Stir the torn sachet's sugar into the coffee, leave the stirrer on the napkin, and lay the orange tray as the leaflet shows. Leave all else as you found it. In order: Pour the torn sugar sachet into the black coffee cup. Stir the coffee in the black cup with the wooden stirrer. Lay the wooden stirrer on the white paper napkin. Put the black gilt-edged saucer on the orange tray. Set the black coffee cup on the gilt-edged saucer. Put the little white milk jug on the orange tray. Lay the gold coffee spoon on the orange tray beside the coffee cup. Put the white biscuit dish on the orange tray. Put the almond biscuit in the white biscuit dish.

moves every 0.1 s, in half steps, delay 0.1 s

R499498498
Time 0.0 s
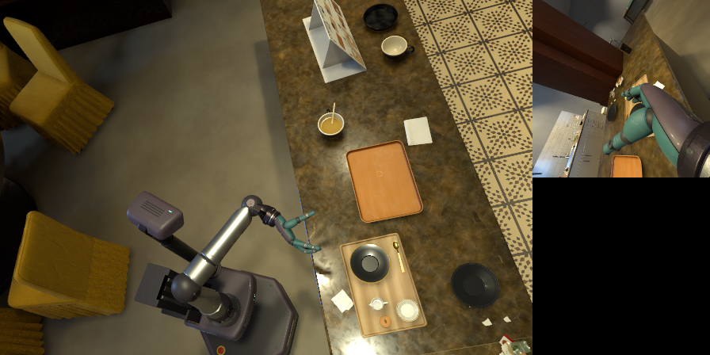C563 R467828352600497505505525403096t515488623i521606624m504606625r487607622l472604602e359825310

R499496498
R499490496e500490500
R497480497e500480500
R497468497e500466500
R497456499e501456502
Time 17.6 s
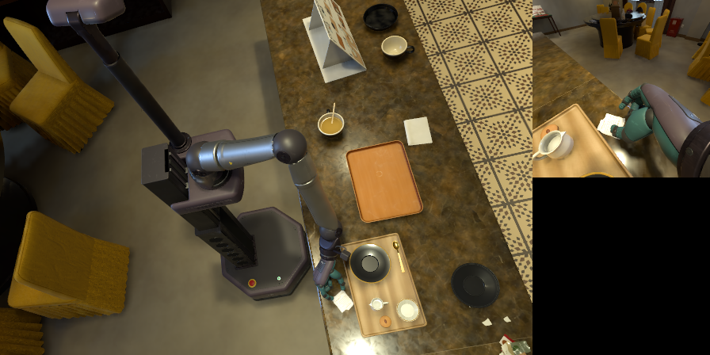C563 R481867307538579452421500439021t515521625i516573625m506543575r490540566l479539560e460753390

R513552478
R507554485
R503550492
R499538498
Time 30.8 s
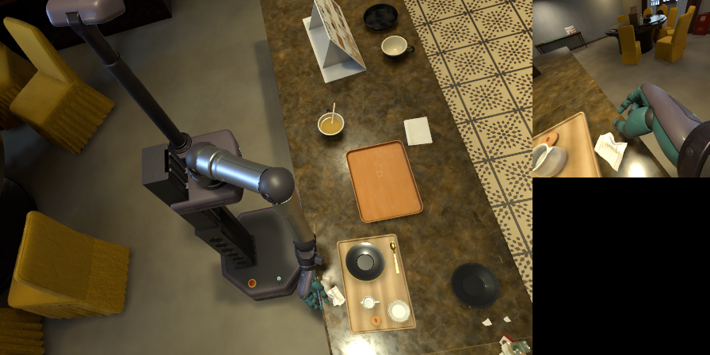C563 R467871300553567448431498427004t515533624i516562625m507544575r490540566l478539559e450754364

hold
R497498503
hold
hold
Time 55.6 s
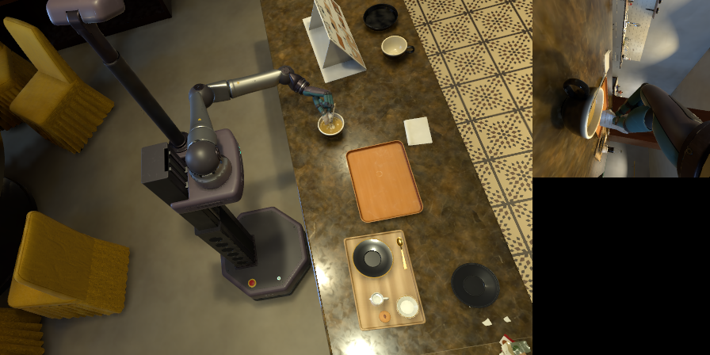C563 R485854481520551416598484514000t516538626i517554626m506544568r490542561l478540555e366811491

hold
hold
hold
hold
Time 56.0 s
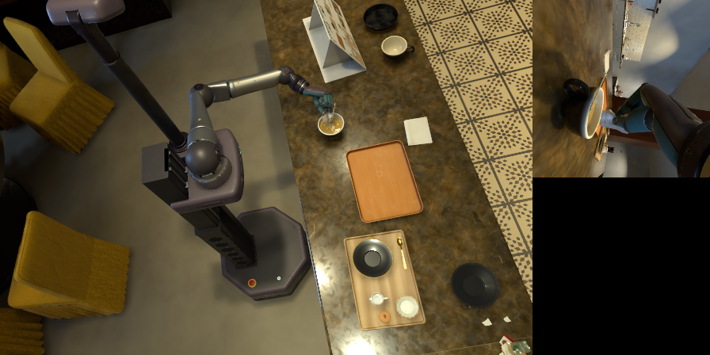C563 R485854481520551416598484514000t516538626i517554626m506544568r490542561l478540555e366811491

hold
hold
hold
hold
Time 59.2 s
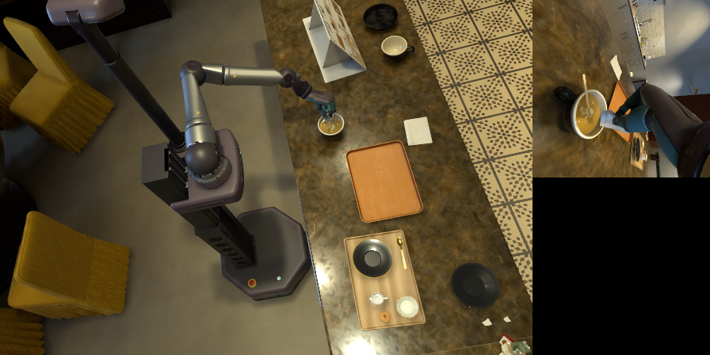C563 R486851476512586450599491507000t516538626i517553626m506544568r490542561l478540555e369778495

R477470507522498507500e504420483
R457468523527496509500
R433472538539496513500
R418482548548498514500
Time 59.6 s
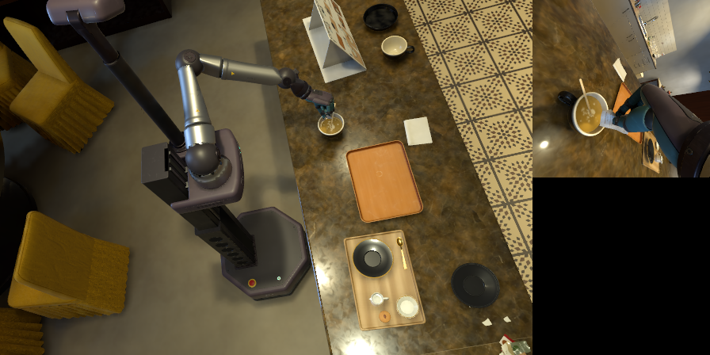C563 R482846478507594466600495507000t516537626i517553626m506544568r490542561l478540555e371757490

R409494554555502511500
R409504558557506509500
R417510557557514504500
R426516553555522503500
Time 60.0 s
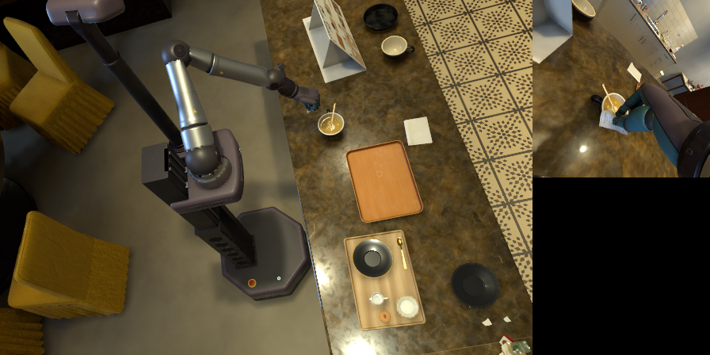C563 R467846489501600498600499505000t516537626i517553626m506544568r490542561l478540555e372735479

R442524545552530502500
R458532541549534501500
R477544536549534499500
R494556536549532494500
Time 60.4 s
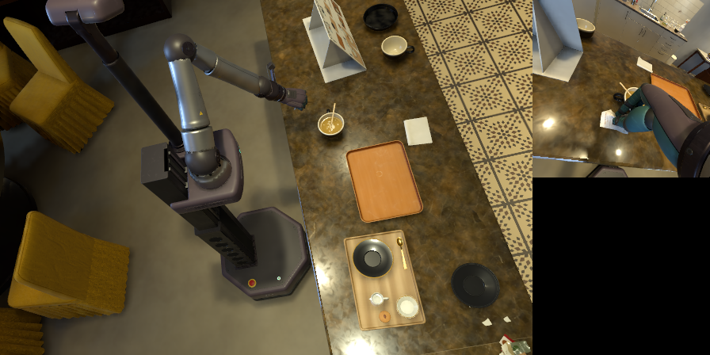C563 R458849498502597525599501490000t516537626i517553626m506544568r490542561l478540555e385725471

R512576532550526490500
R523590528546518487500
R523596517536512488500
R518590508526506490500t500512496i501490497r500500499
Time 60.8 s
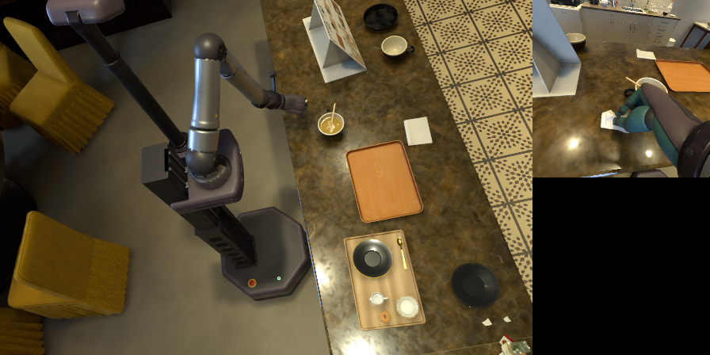C563 R460863505514584552596501473000t515537626i517553626m506544568r490542561l478540555e411738475

R509574501t500513496m500500499l501500499
R503554497t500514496i501489496m500500498r500500498e519562527
R499530496t500511497i501491497
Ri501491497m501500500
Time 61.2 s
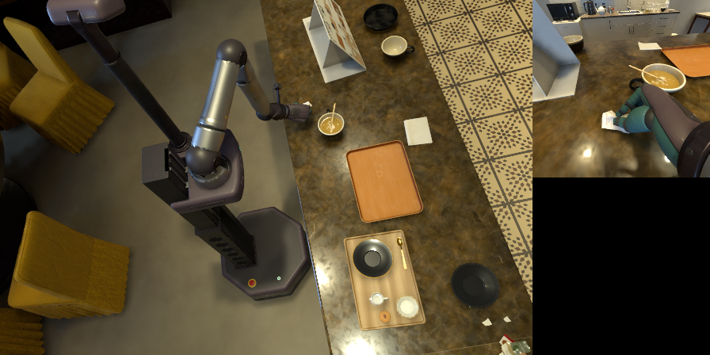C563 R462875506518579558596500471000t515538626i516554626m506544566r490542559l479540554e416750480

Rm500500501r500500501
Rl500500501
Rm500500501
Ri502491497m500500501
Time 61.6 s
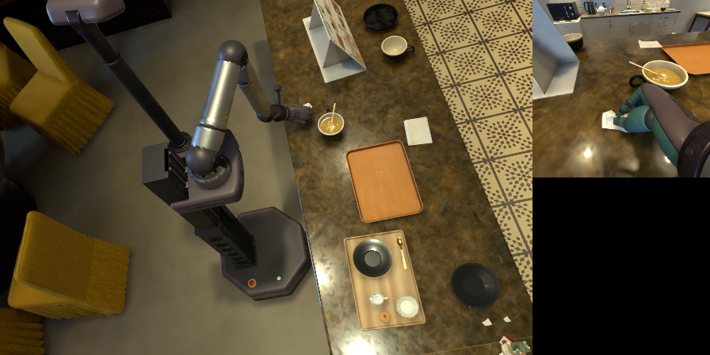C563 R462876506518579558596500471000t515538626i516554626m506544567r490542560l479540554e416750480

Rt501506498i501495499m500500502r500499502l500500501
Rt500496499i499505500m500500504r500500502l501499502
Rt500489499i498514500m500500506r499501504l500499504
Rt500488499i499515500r499501503l500499504
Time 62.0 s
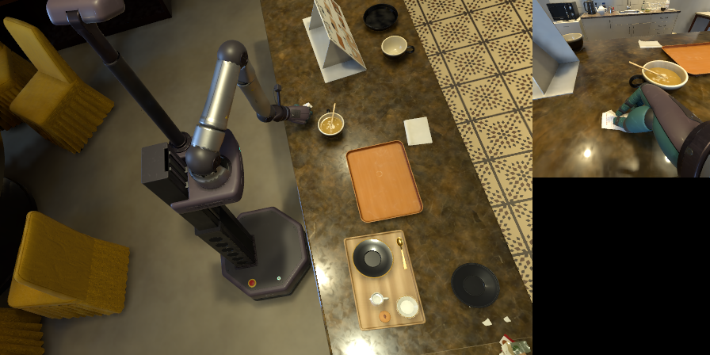C563 R462876506518579558596500471000t515537625i516555626m506544570r490541561l479540556e416750480

Ri499509499r500500502l500500502
Rt500497500i500502499r500499501l500500501
Rr500499501
hold
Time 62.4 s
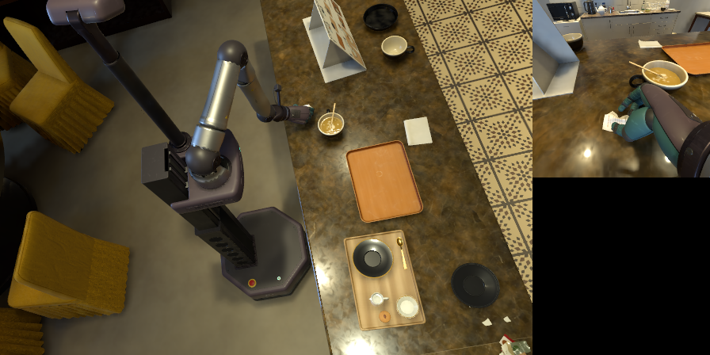C563 R462876506518579558596500471014t515526625i515567625m506544574r490541565l478539559e416750480

Rr500499501
Rl501500500
hold
R497496499
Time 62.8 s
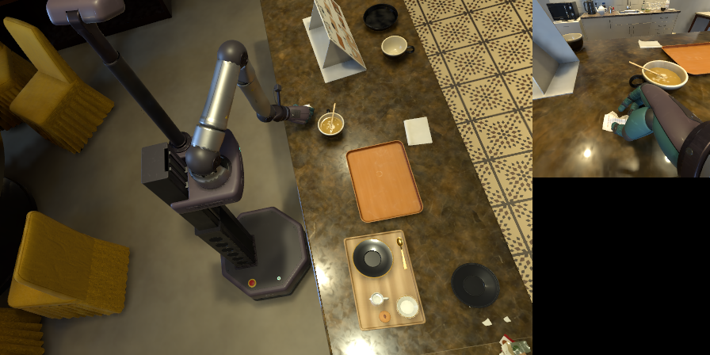C563 R462876506518579558596500471014t515526625i515567625m506544574r490540566l478539559e416750480

R497486499
R497472499
R499450498
R499434498
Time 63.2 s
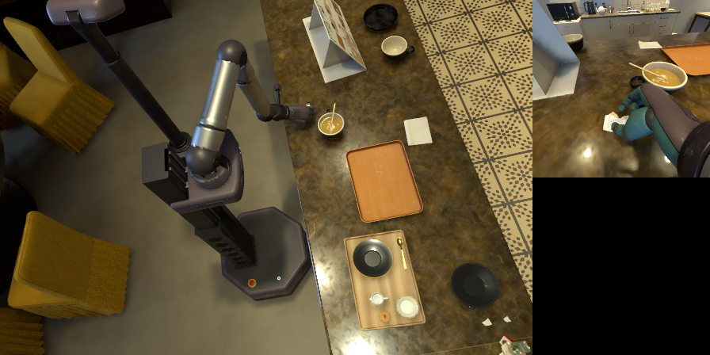C563 R462874506518579558596500471014t515526625i515567625m506544574r490540566l479539559e415748480

R499430498
R499440496
R499460496
hold
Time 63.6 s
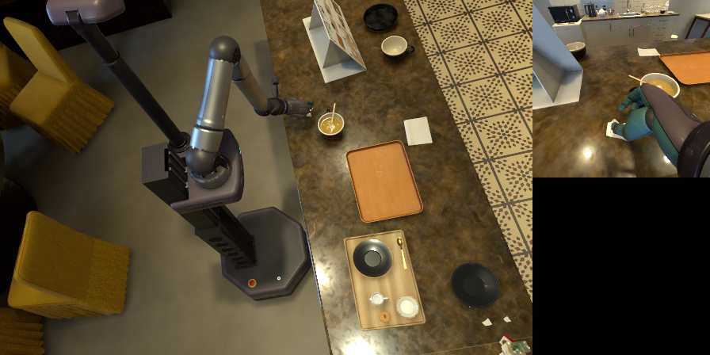C563 R462863506518579558596500471014t515526625i515567625m506544574r490540566l479539559e412737474

R497492499
hold
hold
hold
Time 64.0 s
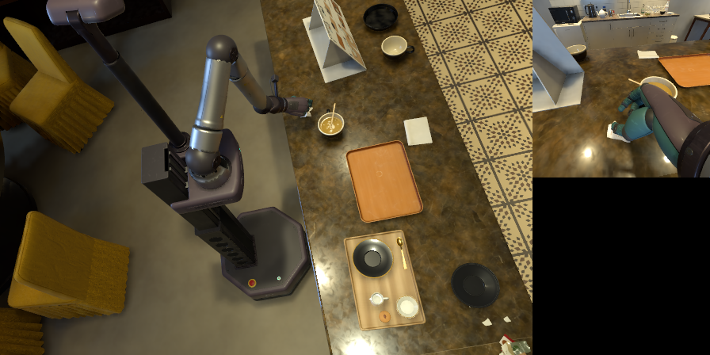C563 R462861506518579558596500471014t515526625i515567625m506544574r490540566l479539559e412736474

hold
hold
hold
hold
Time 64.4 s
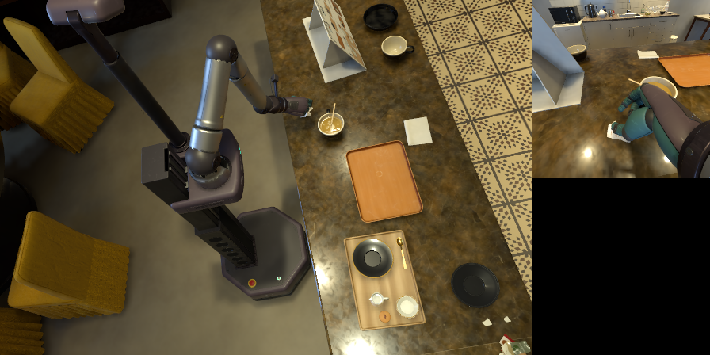C563 R462861506518579558596500471014t515526625i515567625m506544574r490540566l479539559e412736474

hold
hold
hold
hold
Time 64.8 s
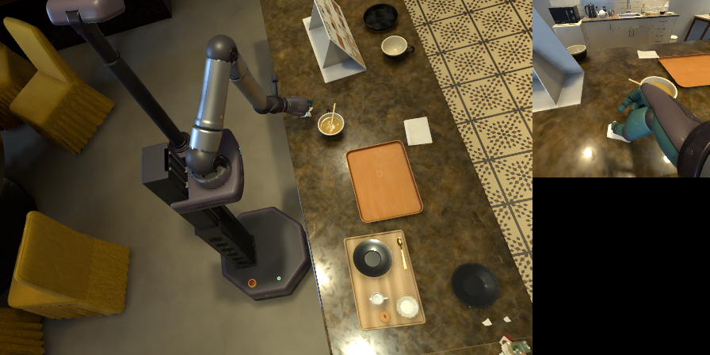C563 R462861506518579558596500471014t515526625i515567625m506544574r490540566l479539559e412736474

hold
hold
hold
hold
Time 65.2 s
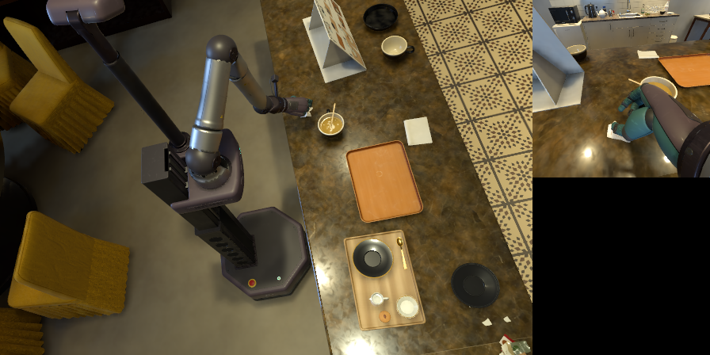C563 R462861506518579558596500471014t515526625i515567625m506544574r490540566l479539559e412736474

hold
hold
hold
hold
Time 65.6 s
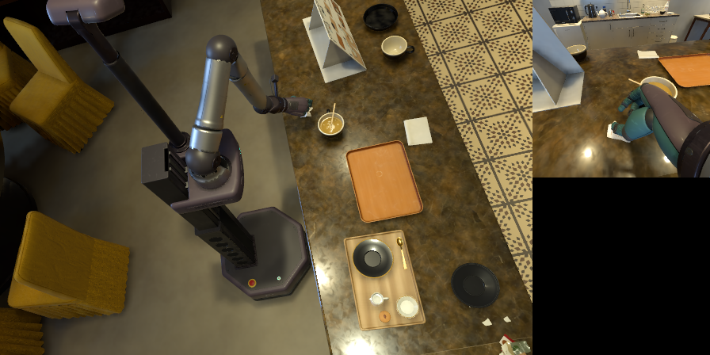C563 R462861506518579558596500471014t515526625i515567625m506544574r490540566l479539559e412736474

hold
hold
hold
hold
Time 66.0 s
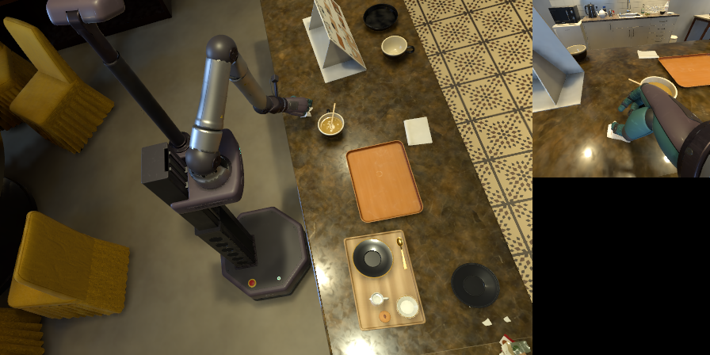C563 R462861506518579558596500471014t515526625i515567625m506544574r490540566l479539559e412736474

hold
hold
hold
hold
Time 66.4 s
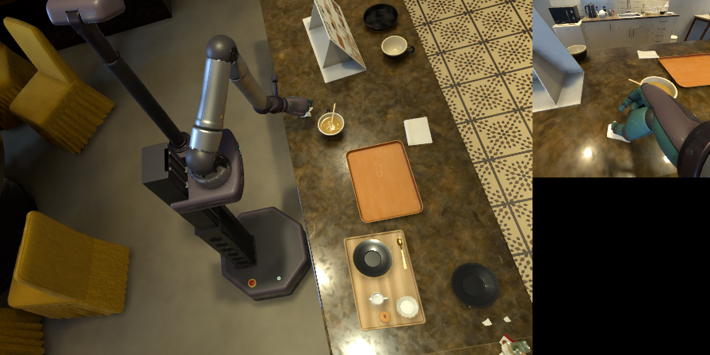C563 R462861506518579558596500471014t515526625i515567625m506544574r490540566l479539559e412736474

hold
hold
hold
hold
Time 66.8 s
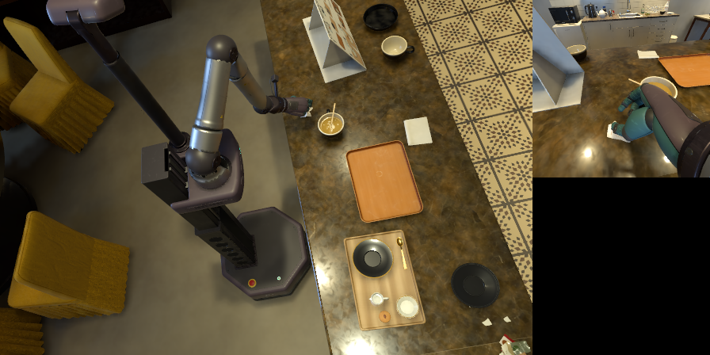C563 R462861506518579558596500471014t515526625i515567625m506544574r490540566l479539559e412736474

hold
hold
hold
hold
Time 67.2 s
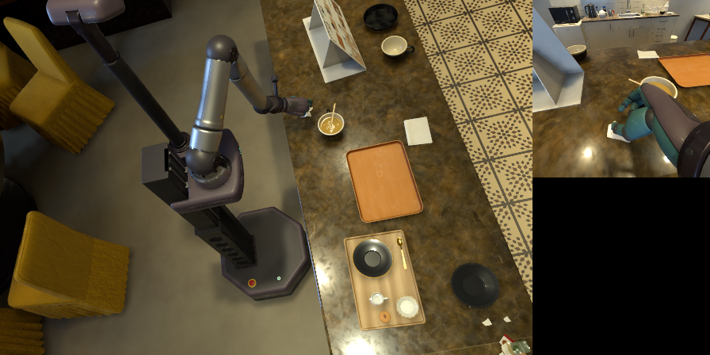C563 R462861506518579558596500471014t515526625i515567625m506544574r490540566l479539559e412736474

hold
hold
hold
hold
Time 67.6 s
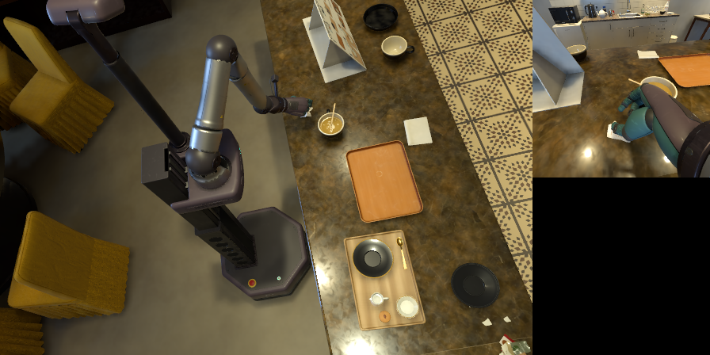C563 R462861506518579558596500471014t515526625i515567625m506544574r490540566l479539559e412736474

hold
hold
hold
hold
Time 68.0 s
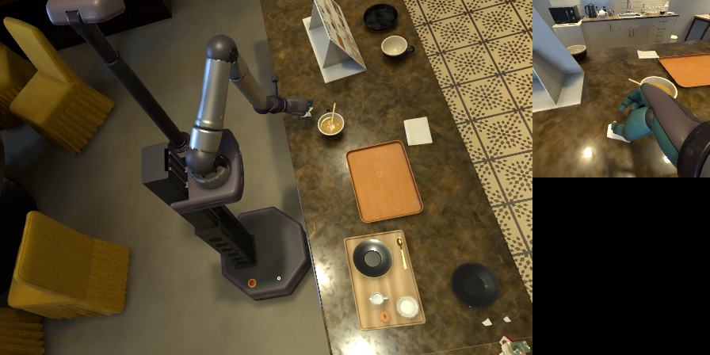C563 R462861506518579558596500471014t515526625i515567625m506544574r490540566l479539559e412736474

hold
R502484499497506493500t500504499i500498500
R507468502494514483500t501511497i501491498m500500498r500500498l500500499
R513460506487524471500t500504499i500497499m499500500r501500500l501500500
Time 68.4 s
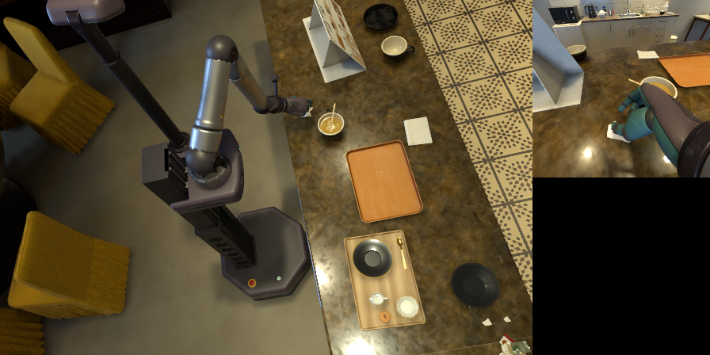C563 R463860506520579557595498469011t515529624i515566625m506544574r490540566l479539559e409735474

R517462506480530463500t501510498i501491498m500500498r500500498l500500499
R521470505471534457500t500498501i500501501m500500501r500500501l500500501
R525476499463534458500t500506498i501493498m500500499r500500499l500500499
R531478492457534461500t499494501i499504501m500500502r500500501l500500501
